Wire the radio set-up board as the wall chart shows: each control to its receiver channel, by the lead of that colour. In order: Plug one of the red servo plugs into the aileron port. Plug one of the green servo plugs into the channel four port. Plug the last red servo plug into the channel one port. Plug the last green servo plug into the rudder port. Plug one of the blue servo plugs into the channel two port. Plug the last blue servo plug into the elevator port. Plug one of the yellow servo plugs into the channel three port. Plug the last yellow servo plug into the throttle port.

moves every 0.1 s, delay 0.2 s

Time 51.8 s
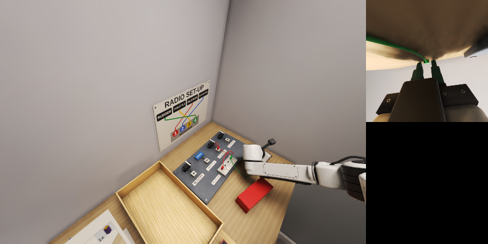C538 R621659382569558543447500585024e618579296 E455538

hold
hold
R499501500500500500476
hold
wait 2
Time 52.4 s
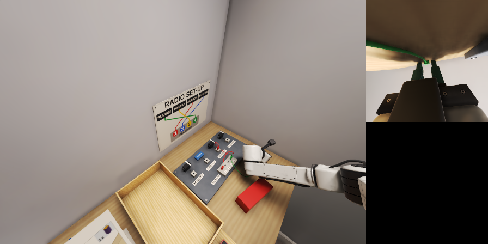C538 R621659382569558543447500585023e618581295 E455538

hold
hold
hold
hold
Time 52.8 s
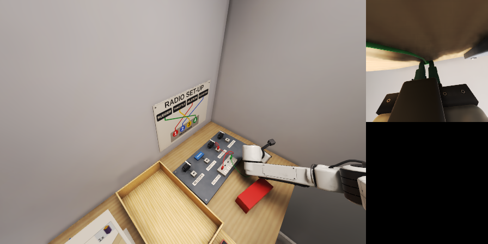C538 R621659382569558543447500585012e618581295 E455538

R500488500
R498475500499500501500
R489462501500501505500
R477459503500502509500
R462459506500504514500
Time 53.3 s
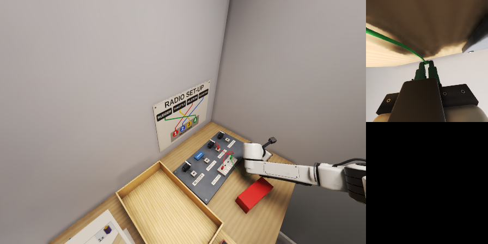C538 R620652382568559543447500585012e621577294 E455538

R449462507500505519500
R442464507500506523500
R440466506500508525500
R437469502500510527500e488503512
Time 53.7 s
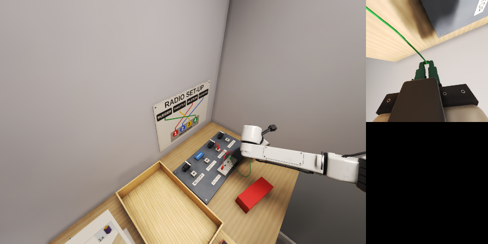C538 R603635384555573540453488588012e622573297 E455538

R435472496501511528500
R435476488501512529500
R434479481501514529500
R435481476501516529500e482527495
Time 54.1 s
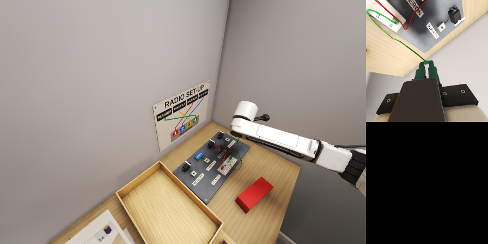C538 R576623383527590534475472593012e616578300 E455538

R436483472500517528500e481529492
R439484468500518527500e478533488
R440486464499519527500e474536484
R442490462499520526500
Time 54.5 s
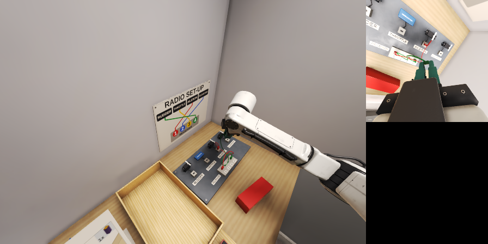C538 R552615374500595532506468595012e610586298 E455538

R445499462498520524500
R455520466497519522500
R467541471497518520500e460549436
R478550478497516516500e465540432
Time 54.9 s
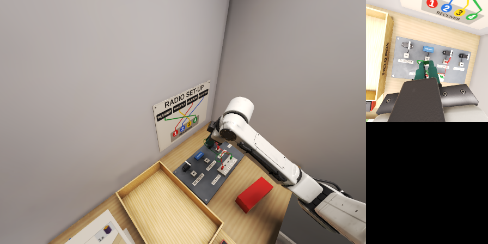C538 R527612358474590534543479588012e597603289 E455538

R486551484498513512500e488520447
R492549490498508508500e515502469
R497545493498504504500e520496482
R498535495
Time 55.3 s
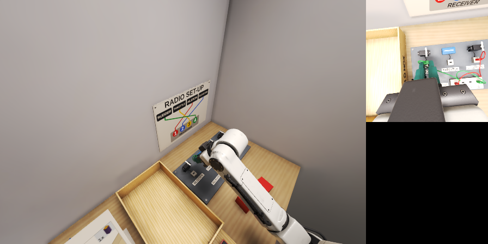C538 R516633347460583539567497574012e587618261 E455538

R499523497
R500513499500500500500
R501507500
hold
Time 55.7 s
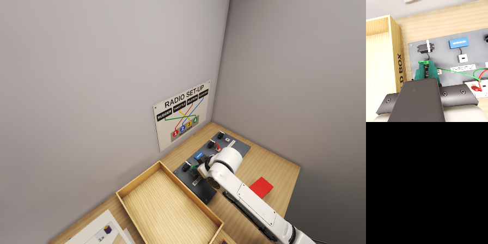C538 R515647346459583539568500573012e591618258 E455538

hold
R500500500
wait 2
R500500500
R500503500
R500506500
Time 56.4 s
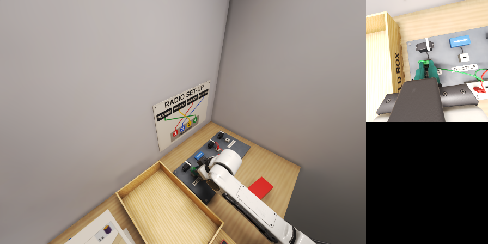C538 R516648346459583539569500573012e591618258 E455538

R500507500
R500507500
R500505500
hold
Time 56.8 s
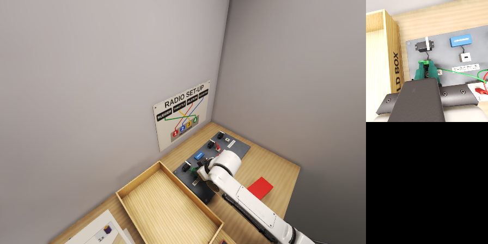C538 R516650346459583539568500573012e591618258 E455538

hold
R501500500
hold
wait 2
R501492499
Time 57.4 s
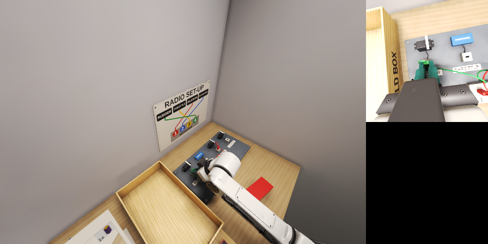C538 R516651346459583539568500573012e591617257 E455538

R502483499
R506473499e501500502
R510466499
R518458499
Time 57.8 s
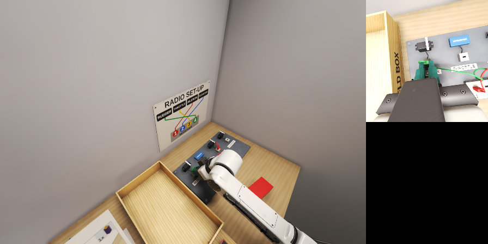C538 R517645346459582539569500573012e592617258 E455538

R524454499
R530454499
R532457499
R529467500
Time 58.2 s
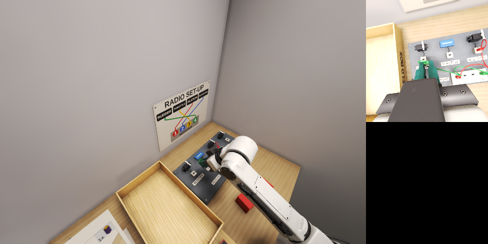C538 R527626345459582539569500573012e598614261 E455538

R522477500e511493502
R514486500
R509492500
R505496501
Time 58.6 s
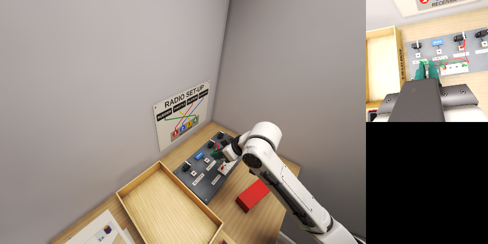C538 R536616345459582539568500573012e603611263 E455538

hold
hold
hold
R496506495
R492513489
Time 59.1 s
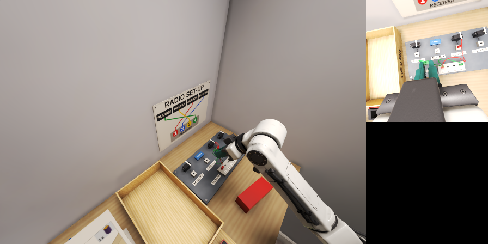C538 R538615346459583539568500573012e604610263 E455538

R488519483
R486524480
R485531481
R485538484
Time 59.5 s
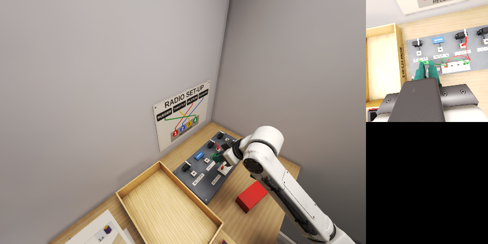C538 R534621340459582539569500573012e601613255 E455538

R486542491
R487543500e508496497
R483537511e498501510
R478528519
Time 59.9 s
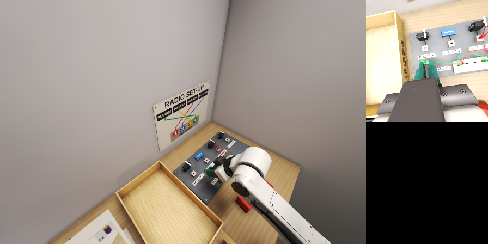C538 R528637335459583539569500573012e602613249 E455538

R477516521
R481506519
R487501514
R491500508
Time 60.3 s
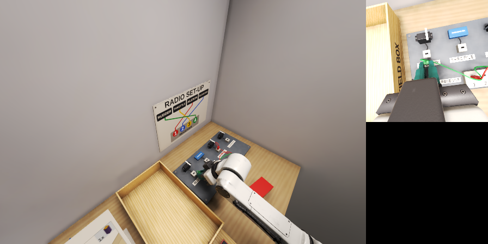C538 R520647341459583538568500573012e596616254 E455538

R495500504
R498500503
hold
hold
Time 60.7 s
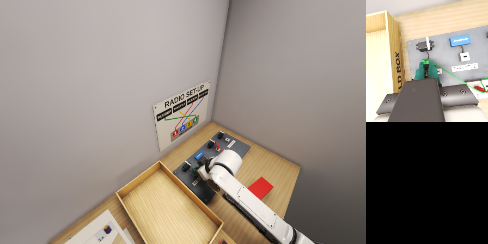C538 R516648346459583539569500573012e590618257 E455538

hold
R500499500
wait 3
R500503500
R500506500e498501496
R500507500e498501496
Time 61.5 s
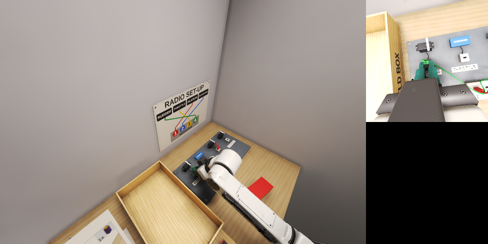C538 R516648346459583539569500573012e590618257 E455538

R500506500e499501498
R501505500
R500504500
R500503500
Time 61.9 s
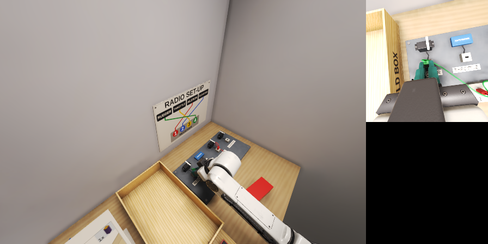C538 R516651346459583539568500573012e590618256 E455538

hold
R500501498
R500501497
R500502500
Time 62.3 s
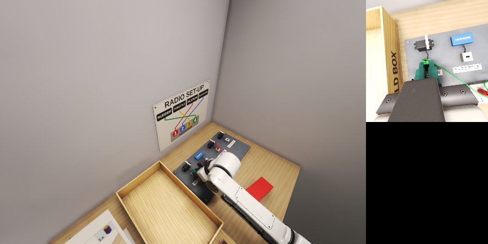C538 R516652346459582539569500573012e590618256 E455538

R501502504
R501503502
R500504499
R500505498
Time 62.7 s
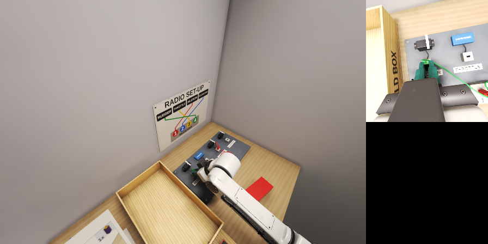C538 R516652346459583538568500573012e590618257 E455538

R500506499
R500507499
R500507499
hold
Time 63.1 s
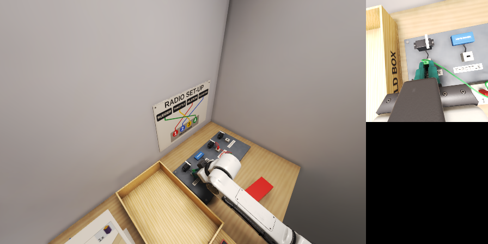C538 R516653346458582540569500573012e591618256 E455538

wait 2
R500502499
R500501500499500500510
R500500500499500500509
hold
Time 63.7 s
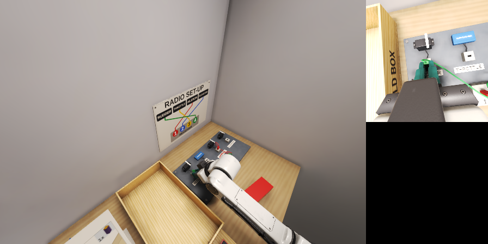C538 R516653346458582539569500573012e591618256 E455538

hold
hold
hold
R500498499
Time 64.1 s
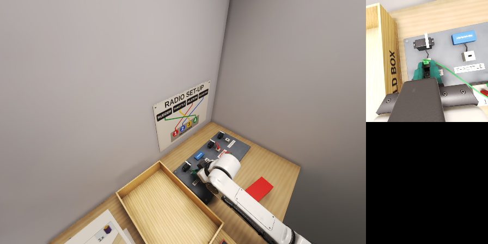C538 R516654346458582539569500573021e590618256 E455538

R501492498
R503485497
R505477496e502499500
R505471495e502499502
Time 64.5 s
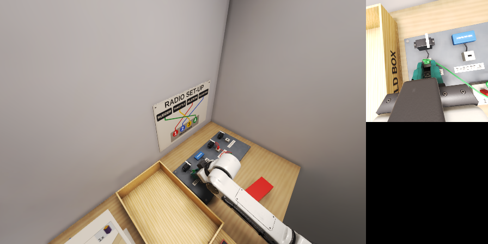C538 R516651345458582539569500573021e591618256 E455538

R503469493497496499500e501498510
R502470492493490497500e499497522
R500474489487483495500e501492538
R499477485483478492500e507483553
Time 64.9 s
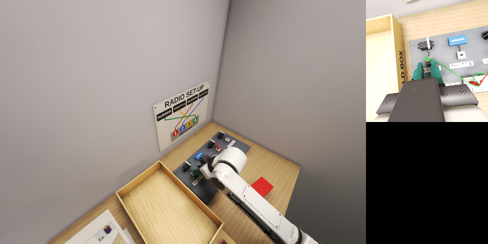C538 R518641343458583537567501574021e592617258 E455538

R498478481481475489500e512472563
R498478479481474486500e520456573
R498479478483474483500e521440578
R499480478485474481504e513430578
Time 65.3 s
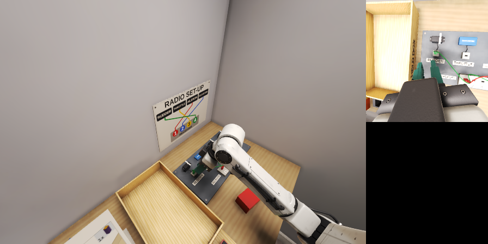C538 R518631337463593505544513589021e594610278 E455538

R499481476487474479500e498426574
R499483475489475477508e482424568
R498483473493476475500e466424561
R497484472496476475506e451425553
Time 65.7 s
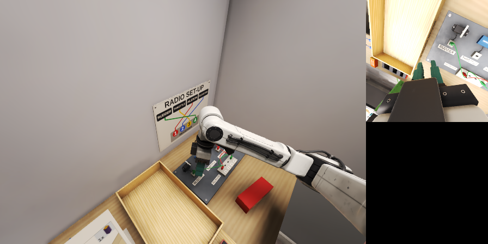C538 R517621326499596474509526596023e596575317 E455538

R496485471500476474500e436427544
R494485470504476474506e422431533
R490485466508477476500e407438519
R487486464511477477507e397448505
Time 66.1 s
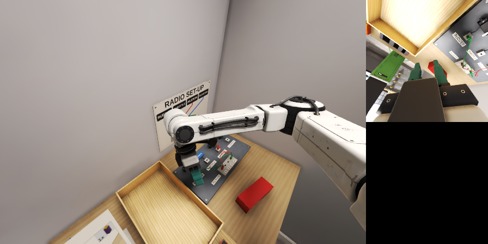C538 R515615316538589476488530595034e578551333 E455538

R485488460514477480500e396470490
R481490457517477483506e399492477
R477492453517478487500e404505466
R475495450517480491505e409509456
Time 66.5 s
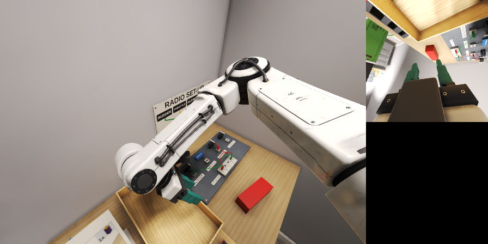C538 R511610300569572509465523591047e536531335 E455538

R474499448515482495500
R473503447513484497500e427515440
R473507445509488499500
R474511444506492500500e437482420
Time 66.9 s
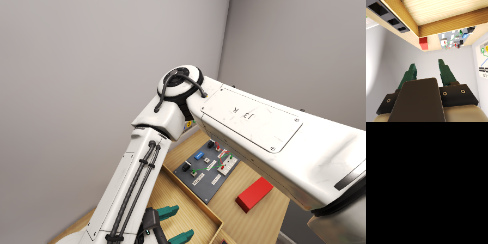C538 R501607280570555546441507580058e498533317 E455538

R476516444503496500500e444468412
R474520444501499501503e461490423
R476527447
R478532451e486533451
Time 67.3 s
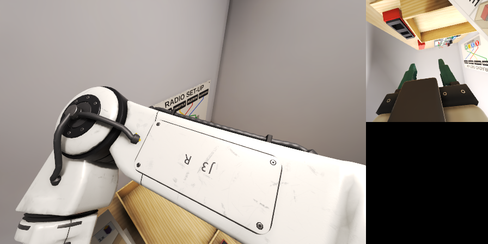C538 R489613253563548561431499572058e469531277 E455538

R481540456e491537452
R484546463
R489545476
R494539488
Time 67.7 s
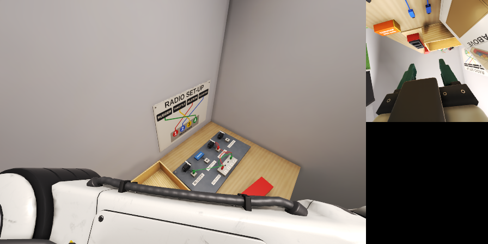C538 R481626235564548561431500573061e465542260 E455538

R498528495
R499518498
R500510500e501504496
R500505501
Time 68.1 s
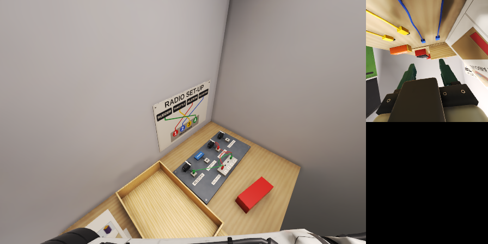C538 R478642227564548561431500573061e467557249 E455538

hold
R500500500
hold
hold
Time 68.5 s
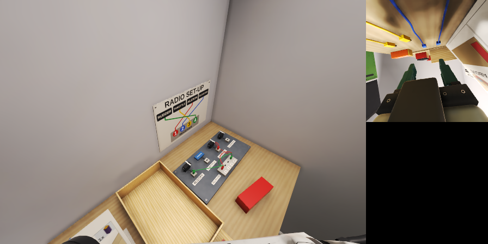C538 R478645227563548560431500573061e467558249 E455538

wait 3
R501500500
hold
R501500500
hold
hold
R507502505500499500490
R514506511499499500463
R520514517499498500500
R522521519500496500500
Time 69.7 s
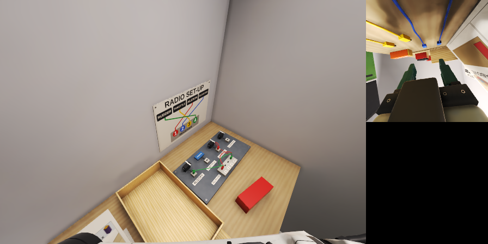C538 R480646230563549561431500572058e467558251 E455538

R517524514e505514503
R509523507e504513497
R503518503
R501512501
